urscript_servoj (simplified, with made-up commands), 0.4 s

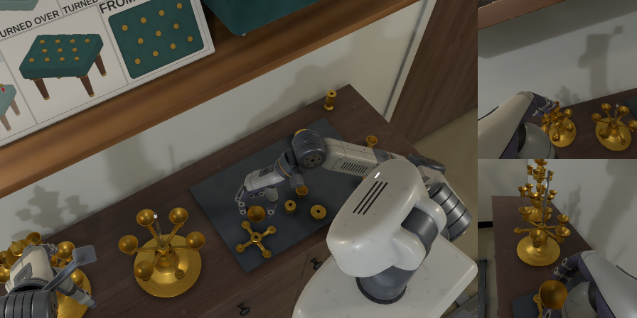R joints 23 42 -31 127 63 -72 23, 411 -89 165, -25 32 -91, 80 60 0, 36, tips 15 20 124, 24 71 126, 6 70 125, -10 42 56, -22 42 51. L joints 85 84 -34 113 105 -96 41, 400 361 521, 0 -34 -94, -100 0 0, 96, tips 15 12 123, 21 -106 124, 4 -106 125, -13 -107 122, -28 -104 102. Torso joints 749. Base. Camera -28 391 1351, 41 -39 -83, -68 -73 1
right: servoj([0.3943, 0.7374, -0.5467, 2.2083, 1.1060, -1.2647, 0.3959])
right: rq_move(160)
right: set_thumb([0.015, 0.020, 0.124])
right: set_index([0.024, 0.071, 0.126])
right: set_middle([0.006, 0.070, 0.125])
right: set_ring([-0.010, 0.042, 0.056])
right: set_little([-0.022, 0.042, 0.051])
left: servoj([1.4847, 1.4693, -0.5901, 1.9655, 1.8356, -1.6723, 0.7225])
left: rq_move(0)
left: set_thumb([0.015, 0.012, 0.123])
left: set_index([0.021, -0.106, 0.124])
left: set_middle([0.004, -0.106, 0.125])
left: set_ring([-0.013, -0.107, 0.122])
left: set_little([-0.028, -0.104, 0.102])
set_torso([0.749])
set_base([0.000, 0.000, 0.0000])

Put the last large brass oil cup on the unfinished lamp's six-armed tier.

right: servoj([0.5852, 0.4299, -0.7237, 2.0991, 0.9190, -1.3961, 0.5359])
right: rq_move(199)
right: set_thumb([0.016, 0.031, 0.122])
right: set_index([0.023, 0.065, 0.124])
right: set_middle([0.006, 0.066, 0.124])
right: set_ring([-0.011, 0.043, 0.056])
left: servoj([1.4805, 1.4750, -0.5912, 1.9685, 1.8383, -1.6651, 0.7211])
set_torso([0.750])
